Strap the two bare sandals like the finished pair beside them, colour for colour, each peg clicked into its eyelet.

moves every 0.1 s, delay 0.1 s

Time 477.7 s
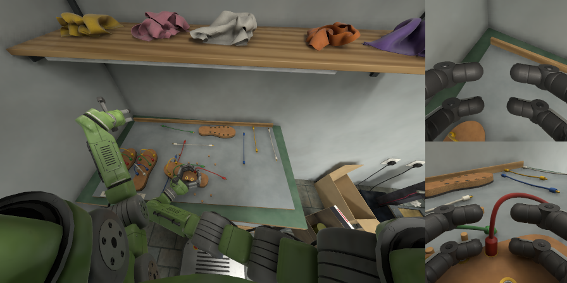C552 R481666338566504575575501434022t519482631i518520631m482519631r482478631e501624266 L389618384470558576593500537022t518519630i518481630m482481631r482518630e441616275

R494498490r500499500
R497498494r500501500
R500499497r500502500
Rr500503500
Rr500504500
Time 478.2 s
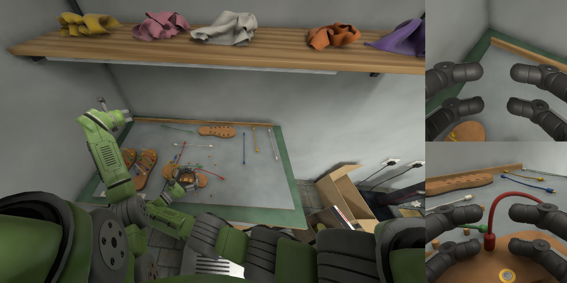C552 R479665335566503575575500434021t519482631i518519631m482519631r482477631e499623265 L390618384470558576593500537022t518519630i518481630m482481631r482518630e441616275

Rr500504500
hold
Rr500503499
hold
hold
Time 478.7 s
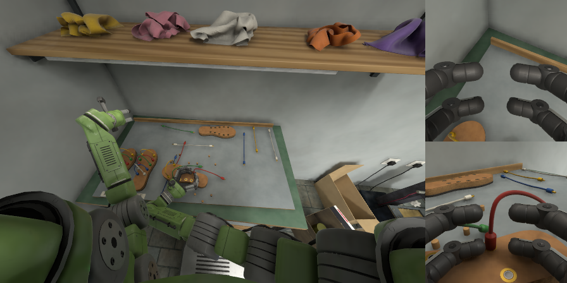C552 R479665335566503575575500434021t519482631i518519631m482519631r482482631e499623265 L390618384470558576593500537022t518519630i518481630m482481631r482518630e441616275

R500499498
R499499497
R497498494
R496497493r500499500
R495495492
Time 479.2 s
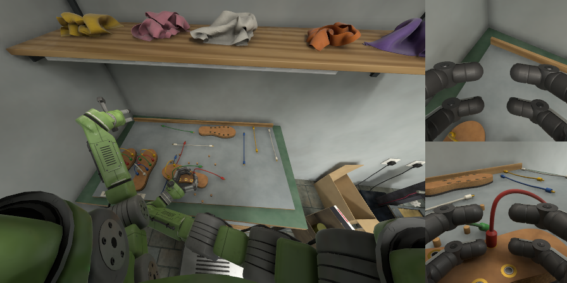C552 R477665334566503575575500434021t519482631i518519631m482519631r482483630e498622265 L390618384470558576593500537022t518519630i518481630m482481631r482518630e441616275

R495493491
R494486491e503501494
R493478490e506502493
R493471489r500499501e505498493
R493467489
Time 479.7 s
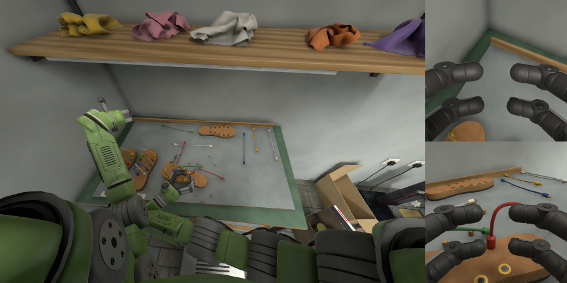C552 R474658330566504575575500434021t519482631i518519631m482519631r482482630e498622262 L390618384470558576593500537022t518519630i518481630m482481631r482518630e441616275

R494472491
R496481494
R499490497
hold
hold
